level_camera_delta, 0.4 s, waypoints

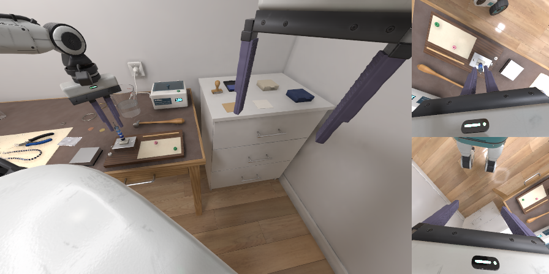R 123 142 195, 0 100 0, -83 0 55, 128. L -332 317 392, 0 100 0, -72 0 -70, 21. Camera 451, 0 69 72, 100 0 0

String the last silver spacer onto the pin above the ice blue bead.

R499500500500500500500 L493461510500499500500
